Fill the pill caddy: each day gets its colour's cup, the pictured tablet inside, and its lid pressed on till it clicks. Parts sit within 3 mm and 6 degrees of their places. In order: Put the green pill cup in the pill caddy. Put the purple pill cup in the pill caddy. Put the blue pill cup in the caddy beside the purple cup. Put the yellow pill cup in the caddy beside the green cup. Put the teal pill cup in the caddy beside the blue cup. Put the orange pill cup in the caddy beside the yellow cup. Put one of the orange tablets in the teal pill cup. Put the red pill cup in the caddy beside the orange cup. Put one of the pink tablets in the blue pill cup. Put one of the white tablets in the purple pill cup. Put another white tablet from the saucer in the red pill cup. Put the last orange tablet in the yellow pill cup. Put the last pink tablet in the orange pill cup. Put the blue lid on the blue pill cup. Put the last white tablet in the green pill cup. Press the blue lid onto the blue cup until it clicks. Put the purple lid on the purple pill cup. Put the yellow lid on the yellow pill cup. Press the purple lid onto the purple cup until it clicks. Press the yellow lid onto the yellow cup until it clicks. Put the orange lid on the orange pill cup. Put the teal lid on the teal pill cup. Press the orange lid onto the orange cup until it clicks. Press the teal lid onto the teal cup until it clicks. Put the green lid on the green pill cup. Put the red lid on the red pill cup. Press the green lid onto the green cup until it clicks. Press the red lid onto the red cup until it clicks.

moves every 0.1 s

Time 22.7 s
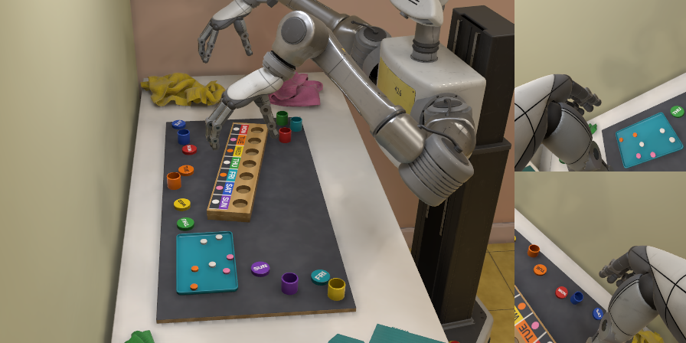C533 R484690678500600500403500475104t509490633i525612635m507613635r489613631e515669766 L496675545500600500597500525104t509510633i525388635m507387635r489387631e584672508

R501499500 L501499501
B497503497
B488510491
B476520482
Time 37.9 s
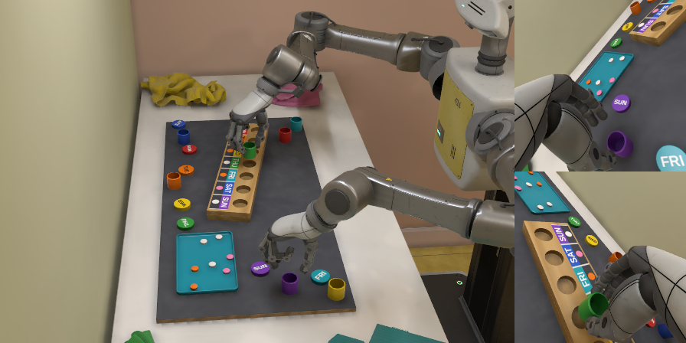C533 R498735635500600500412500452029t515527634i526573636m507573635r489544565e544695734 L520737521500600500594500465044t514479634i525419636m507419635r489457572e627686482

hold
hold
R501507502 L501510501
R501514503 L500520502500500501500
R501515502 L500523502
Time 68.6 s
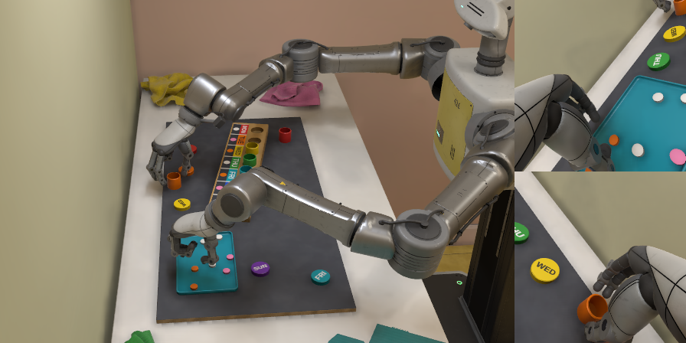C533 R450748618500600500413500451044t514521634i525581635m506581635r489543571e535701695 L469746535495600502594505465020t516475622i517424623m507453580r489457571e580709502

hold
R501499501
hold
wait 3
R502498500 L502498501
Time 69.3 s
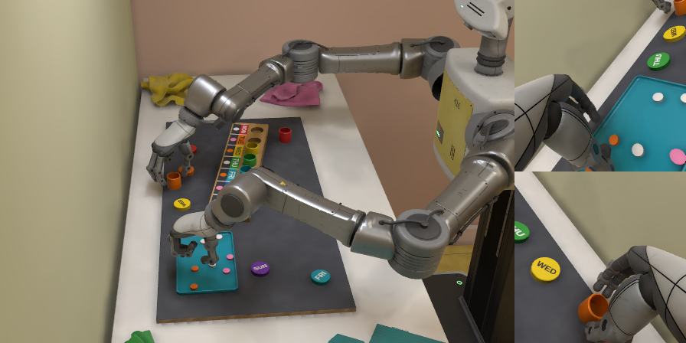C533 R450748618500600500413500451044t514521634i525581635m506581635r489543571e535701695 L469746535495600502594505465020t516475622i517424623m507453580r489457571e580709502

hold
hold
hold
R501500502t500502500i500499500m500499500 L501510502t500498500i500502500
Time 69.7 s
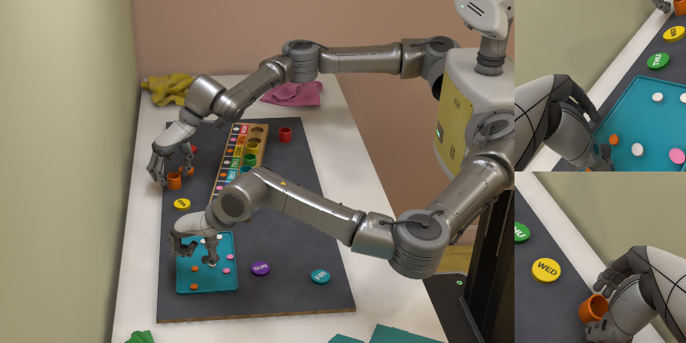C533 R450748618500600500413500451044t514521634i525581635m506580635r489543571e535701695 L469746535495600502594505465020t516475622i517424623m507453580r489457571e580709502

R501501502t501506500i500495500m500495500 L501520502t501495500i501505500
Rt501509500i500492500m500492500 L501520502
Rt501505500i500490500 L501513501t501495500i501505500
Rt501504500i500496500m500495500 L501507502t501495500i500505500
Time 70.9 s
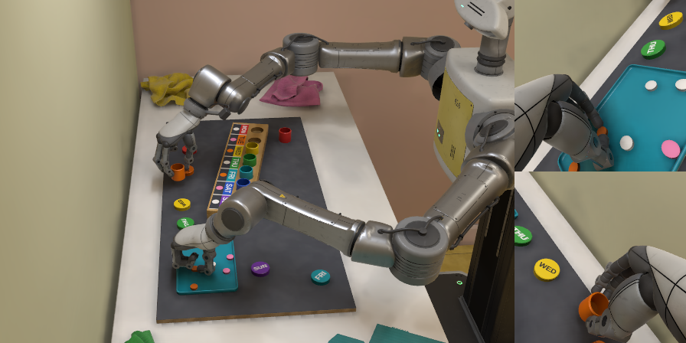C533 R454742622499600500413499451029t515528635i526574636m507573636r489544566e535698700 L469754535495600502594505465003t518463622i519435623m507453578r489457570e580713503

R528495527 L501497501m500500496r500500497
R531493529t501506498 L501492501m500500497r500500497
R532490530r500500499 L502487502
R532486529500501499500t501506499 L504483509t500496499i501503498m500500497r500499498
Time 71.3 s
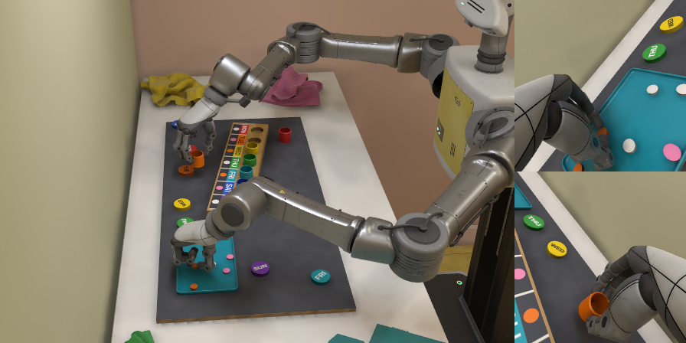C533 R466739633499600500413499451029t515528634i526574636m507573636r489544565e538697718 L469751536495600502594505465002t517463622i519436624m507453575r489456566e580711503

R532486530 L507484520
R532486530e513489534 L511490532
R532488530 L514496542
R531492530 L515499545
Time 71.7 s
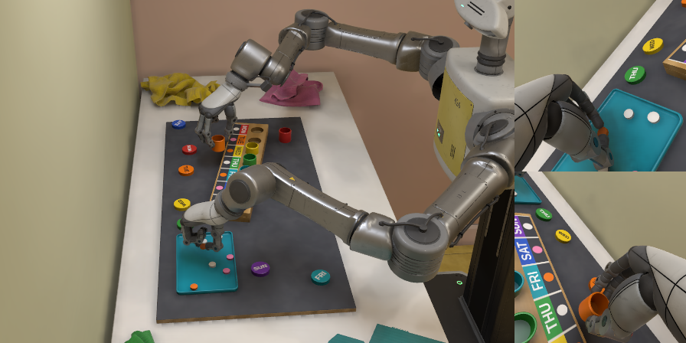C533 R479734645499600500412499452029t515528634i526574636m507573636r489544565e544693734 L474748550495600502594505465002t518463622i519436624m507453573r489456565e580712503

R531495529 L514497546
R532498529 L515493545500501500500
R532499529 L515488546e488497510
R532499530500501499500 L515485546
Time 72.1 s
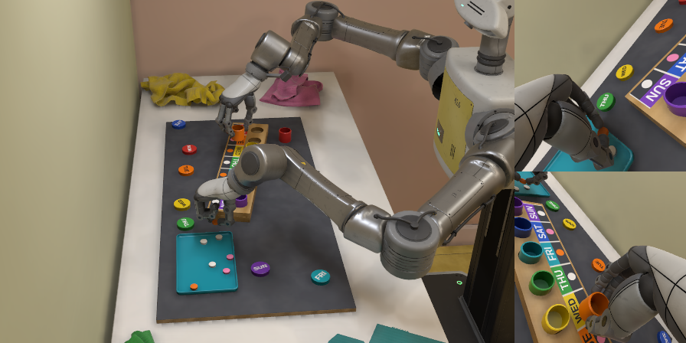C533 R492733657499600500412499452029t515528634i526574636m507573636r489544565e552692748 L480745569495600502593506465002t518463622i519436624m507453573r489456565e577712505

R531501529 L515484545
R525503523 L515485545
R518504516 L515486545
R510503509 L514489544
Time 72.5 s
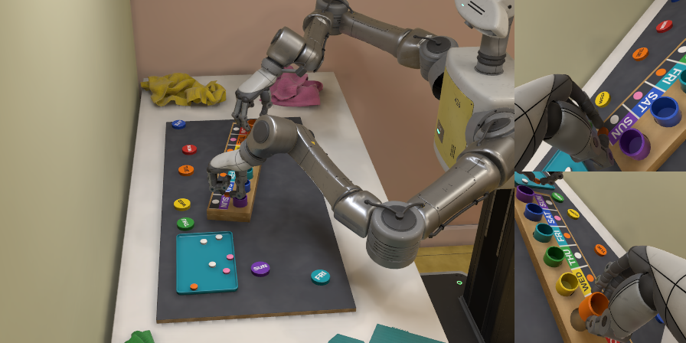C533 R502735665499600500412499453029t515528634i526574636m507573636r489544565e561691759 L486739587495600502593506465002t518463622i519436624m507453573r489456565e571711511

L514492544500501500500
L515495544
L515498544501501500500
L515499545
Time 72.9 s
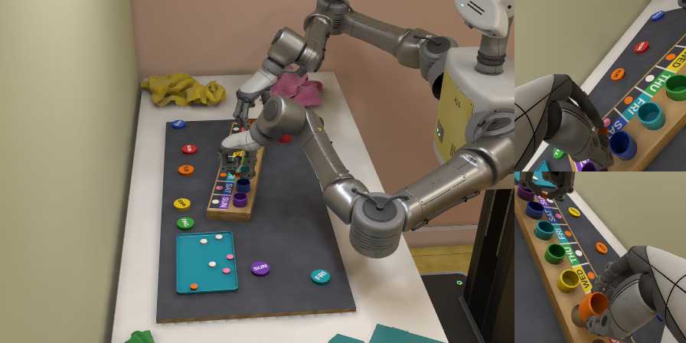C533 R502735666500600500412500452029t515528634i526574636m507573636r489544565e562691759 L492737606495600502593506464002t518463622i519436624m507453573r489456565e563712520

L515499543
L512499536e485498523
L509500525e489498518
L506499513500501500500
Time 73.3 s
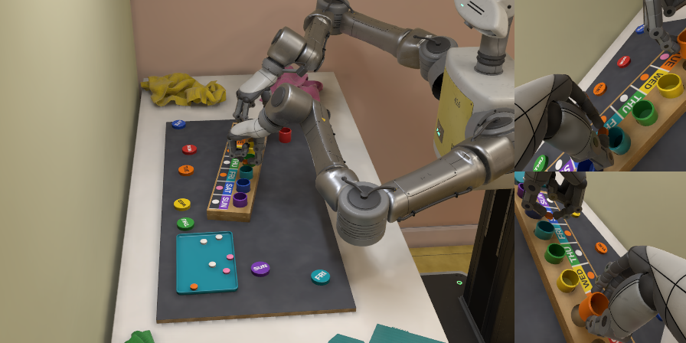C533 R502735666500600500412500452029t515528634i526574636m507573636r489544565e562691759 L496737620495600502593506463002t518463622i519436624m507453573r489456565e557712529

hold
hold
hold
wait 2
R501499499
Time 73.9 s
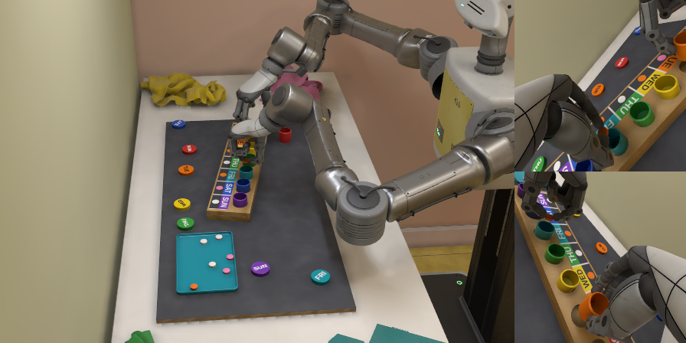C533 R502735666500600500412500452029t515528634i526574636m507573636r489544565e562691759 L496737620495600502593506463002t518463622i519436624m507453573r489456565e557712530

R500499498t502505499i499497499 L501500498
Rt502505499
Rt502505499
Rt502505499
Rt502506499
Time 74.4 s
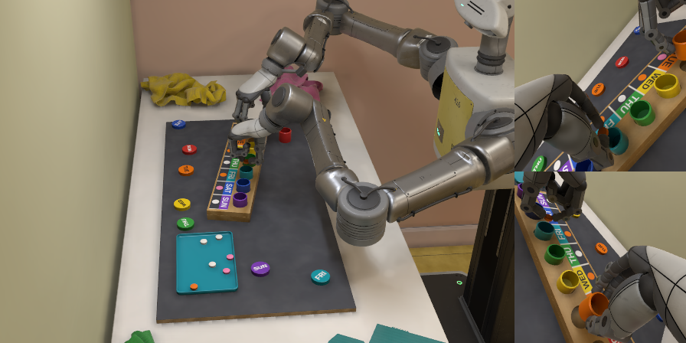C533 R502735665500600500412500452029t515528634i526574635m507573635r489544565e561691759 L496737620495600502593506463002t518463622i519436624m507453573r489456565e557712530

R502504500t503506499 L500502500
R503511500501500501500t503505499 L500508500
R503514500502500501500t503505499 L500512500
R502511500t503505499 L501509500
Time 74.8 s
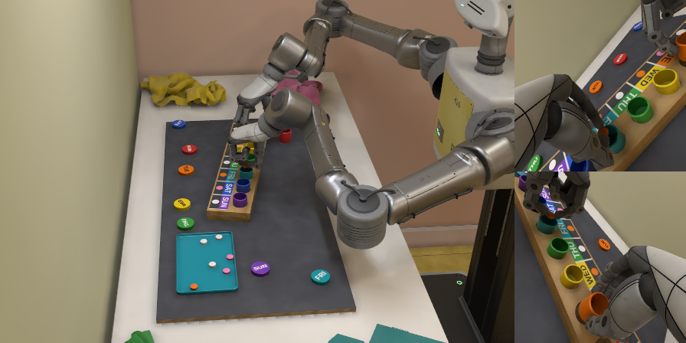C533 R502740666499600501412500452029t515528634i526574635m507573635r489544565e561694759 L496741620495600502593505463002t518463622i519436624m507453573r489456565e557714530

R501508499t503505499 L501505500
R501507499t503505499
R501506500t502505499
R501506500t502505499
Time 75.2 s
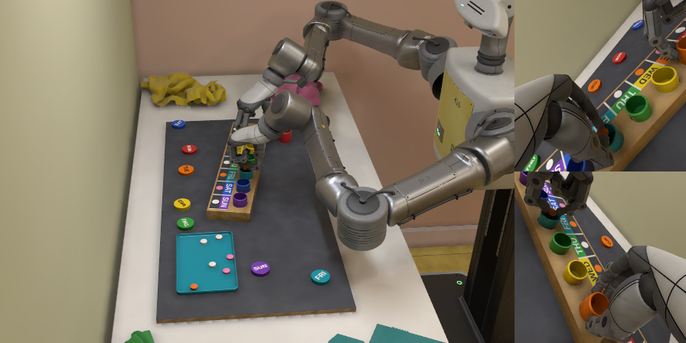C533 R502743666499600501412500452029t515528634i526574635m507573635r489544565e561696759 L496742620495600502593506463002t518463622i519436624m507453573r489456565e558715530

R501505500t502505499
Rt502506499
Rt502506499
Rt502505499
Rt502505499
Rt501503500i500499500m500498500 Lt500498500i500502500
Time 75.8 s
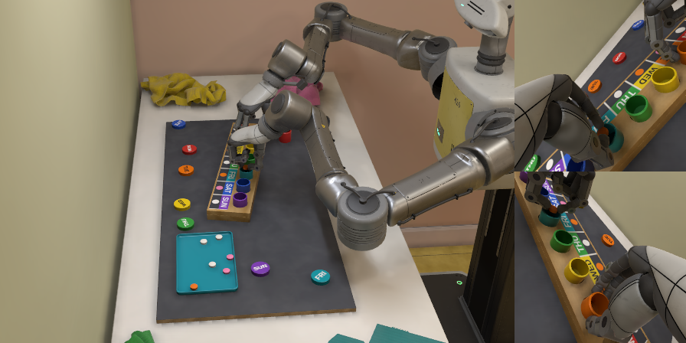C533 R502744666499600501412500452029t515528634i526574635m507573635r489544565e561697759 L496742620495600502593506463002t518463622i519436624m507453573r489456565e558715530

R501500499t500501500i500500501m500499500 L501500499t500499500i500501500
Rt500499500i500501500m500501500 Lt500501500i500499500
hold
Rt500499500i500501500m500502500 Lt500501499i500499499
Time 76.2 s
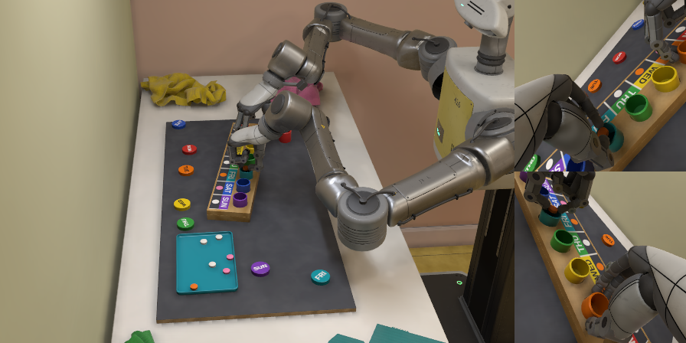C533 R502744666499600501412500453032t515526634i526575635m507574636r489544565e561697759 L496742620495600502593506463004t517464622i519435624m507453573r489456565e558716530

Rt500499500i500502500 Lt500502500i500499500
R501494500t499496500i500505500m500505500e500495501 Lt499505500i499495500
R501485500499500499500t499495500i500505500m500506500r500499503e500489499 Lt499508500i499492500m500500504r500501503
R503479501499498499500r500499505e502487501 L501495500t499509500i499491500m500500505r500501504
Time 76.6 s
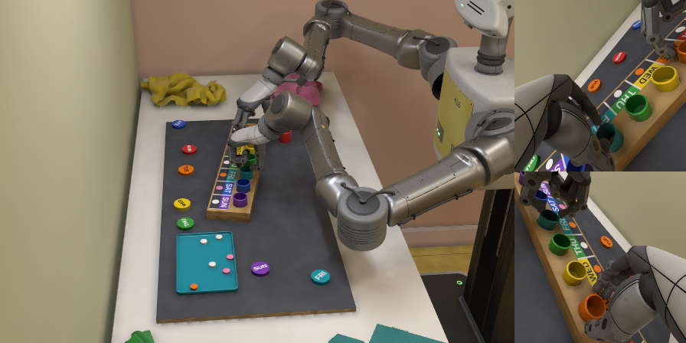C533 R502741666500600501412500452041t514522634i526580636m507580636r489544567e561694759 L496742620495600502593506463013t516470622i518428624m507453575r489456567e558716530

R506478502499496500500r500499505e505487504 L501489500i499494500m500500506r500501504
R509484504499492500500t500499500r500500503 L501487494500501500500r500500503
R512492506500489500500 L500492484500504500500m500500502
R515497507500487500500r500500501 L498497470500508500500
